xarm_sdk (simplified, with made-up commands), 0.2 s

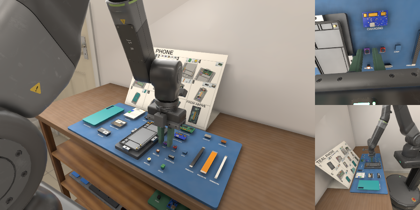R 477 -23 29, 0 0 -100, -9 -100 0, 21. Camera 44 -223 384, 80 43 -43, 48 -88 1
arm.set_servo_cartesian([477.0, -22.9, 28.8, 179.9, 0.0, -5.3])
arm.set_gripper_position(162)

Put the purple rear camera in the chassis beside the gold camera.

arm.set_servo_cartesian([476.7, -22.7, 29.0, 179.9, 0.0, -5.3])
arm.set_gripper_position(70)
